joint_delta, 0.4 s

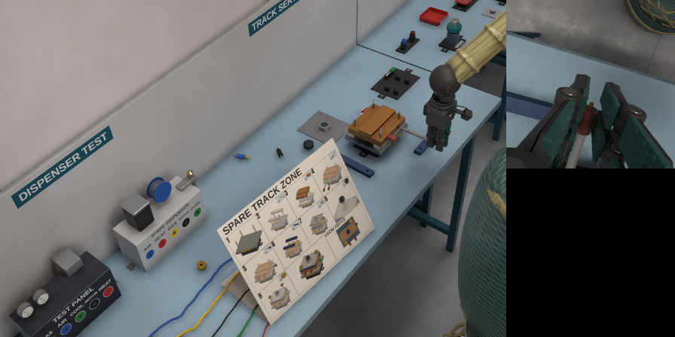R joints 142 45 25 136 -79 -51 56, 514 -248 85, 0 -1 -100, -18 98 -1, 14. Torso joints 644. Base. Camera -333 953 1440, 60 -38 -70, -62 -78 -11

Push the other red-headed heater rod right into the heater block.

R497497502493504501496486 B500500500
